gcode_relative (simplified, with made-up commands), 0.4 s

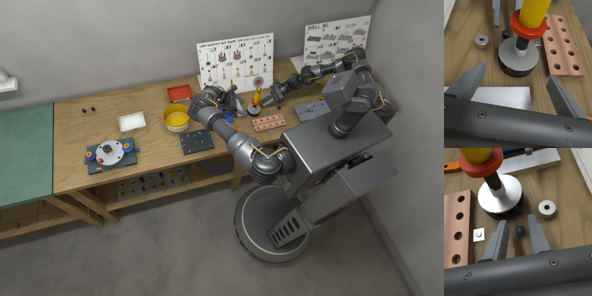R 556 -106 38, 13 76 -64, 99 -16 1, 29. L 567 31 58, -29 -77 -57, -94 35 0, 92. Base. Camera -180 593 1244, 41 -24 -88, -44 -90 4

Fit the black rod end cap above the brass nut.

T1 G91 G1 X0.3 Y0.4 Z-14.6 A0.0 B0.2 C0.1 S25.3
